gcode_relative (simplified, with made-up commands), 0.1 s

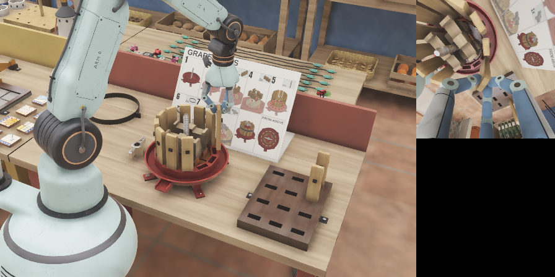R 406 -187 232, -1 0 -100, 44 -90 -1, 8, tips 0 -17 146, 7 7 143, -5 7 143. Base. Camera -660 -647 946, 74 35 -58, 44 -90 2

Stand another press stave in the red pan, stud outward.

G91 G1 X0.7 Y3.0 Z-3.0 A0.2 B0.1 C1.0 S5.0
